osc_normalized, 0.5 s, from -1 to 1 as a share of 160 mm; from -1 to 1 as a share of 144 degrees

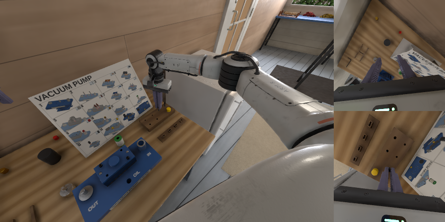R 604 -198 846, 0 0 -100, 72 70 0, 8. L 540 282 1087, 0 0 -100, 91 -41 0, 54. Base. Camera 143 -34 1308, 63 -29 -72, -42 -91 0

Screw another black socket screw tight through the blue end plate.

[-0.024, 0.046, 0.295, 0.000, 0.000, 0.020, 0.99, 0.000, 0.000, 0.000, 0.000, 0.000, 0.000, 0.15, 0.000, 0.000, 0.000]
